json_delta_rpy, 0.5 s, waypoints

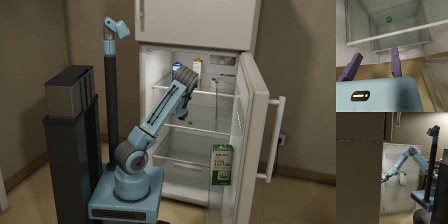R 274 579 663, 21 79 -58, 97 -25 1, 72. Base. Camera 286 -1116 1401, -6 92 -39, 100 8 3

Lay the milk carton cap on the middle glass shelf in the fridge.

{"done": true}
